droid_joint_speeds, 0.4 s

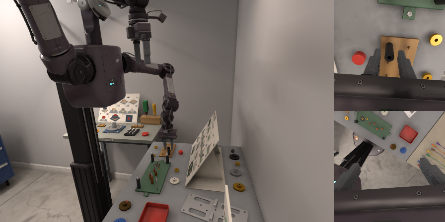R joints 171 31 -122 117 -80 66 125, 333 -137 606, 0 0 -100, 59 -81 -1, 110. L joints 74 44 -122 107 -51 -23 58, 333 193 60, 0 0 -100, -100 0 0, 30. Torso joints 937. Base. Camera 579 -796 622, -23 93 -30, 97 22 -5

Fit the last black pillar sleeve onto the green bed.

[0.00, 0.00, 0.00, 0.00, 0.00, 0.00, 0.01, 0.00, -0.10, -0.08, -0.06, -0.15, 0.14, 0.00, -0.08, 0.72, 0.000, 0.000, 0.000, 0.000]
